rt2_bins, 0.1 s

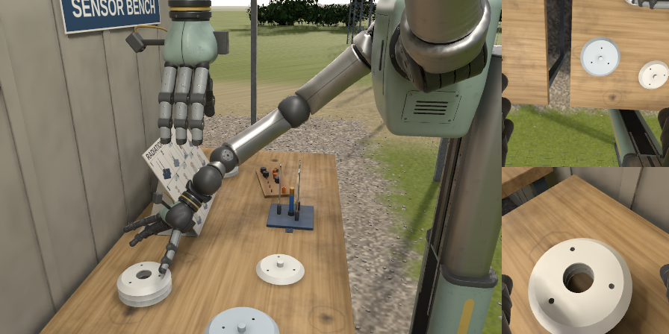R 652 159 94, 49 62 -61, 78 -62 0, 126, tips 0 -76 145, 23 103 129, 0 74 147, -23 102 129. L 448 355 495, 0 -1 -100, 0 -100 1, 126, tips 0 76 145, 23 -74 147, 0 -74 147, -23 -74 147. Base. Camera 263 936 660, 16 -91 -38, -99 -17 0

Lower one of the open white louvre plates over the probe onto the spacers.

0 130 132 126 128 128 124 0 128 128 128 128 128 128 128 128 128 128 128 128 128 128 128 128 128 128 0 128 128 128 128 128 128 128 128 128 128 128 128 128 128 128
